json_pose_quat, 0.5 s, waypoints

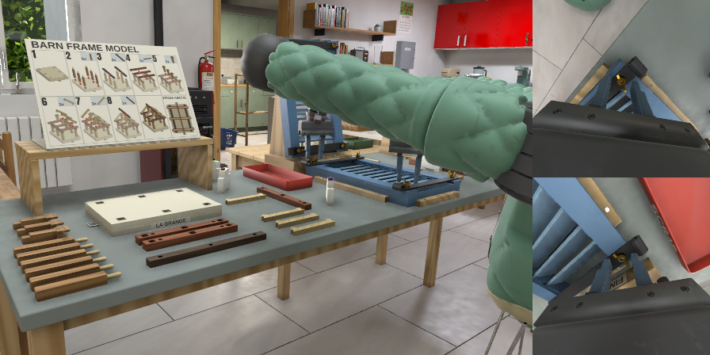R 855 -385 80, 0 -1 -100, 64 77 0, 35. L 480 -291 78, -1 0 -100, 96 29 -1, 34. Base. Camera 12 930 364, 61 -76 -23, -78 -63 3
{"right": {"position": [0.855, -0.385, 0.080], "rotation": [0.001, 0.338, 0.941, -0.002], "gripper": 0.035}, "left": {"position": [0.480, -0.291, 0.078], "rotation": [0.003, -0.595, -0.804, 0.002], "gripper": 0.034}, "base": [0.000, 0.000, 0.000]}

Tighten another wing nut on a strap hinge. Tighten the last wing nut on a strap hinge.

{"right": {"position": [0.819, -0.435, 0.144], "rotation": [0.002, 0.269, 0.963, 0.000], "gripper": 0.073}, "left": {"position": [0.490, -0.251, 0.134], "rotation": [0.000, -0.529, -0.849, 0.002], "gripper": 0.073}}
